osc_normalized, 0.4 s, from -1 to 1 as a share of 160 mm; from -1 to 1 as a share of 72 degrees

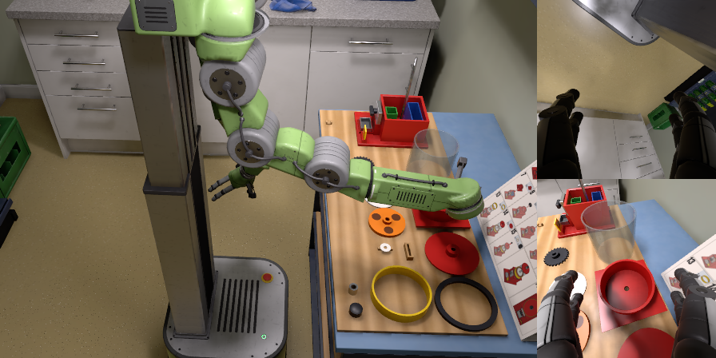R 627 -66 979, 18 75 -64, 97 -24 0, 126, tips 19 -76 146, 18 75 146, -18 75 146, -18 -75 146. L -1 256 612, -44 24 -87, -80 -55 25, 126, tips 18 74 147, 18 -74 147, -18 -74 147, -18 74 147. Base. Camera 180 -1034 1939, -2 71 -70, 100 5 1

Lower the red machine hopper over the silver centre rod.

[0.008, 0.030, -0.127, -0.003, 0.000, 0.006, -1.00, 0.000, 0.000, 0.000, 0.000, 0.000, 0.000, 0.000, 0.000, 0.000, 0.000, 0.000, 0.000, 0.000, 0.000, 0.000, 0.000, 0.000, 0.000, -1.00, 0.000, 0.000, 0.000, 0.000, 0.000, 0.000, 0.000, 0.000, 0.000, 0.000, 0.000, 0.000, 0.000, 0.000, 0.000]
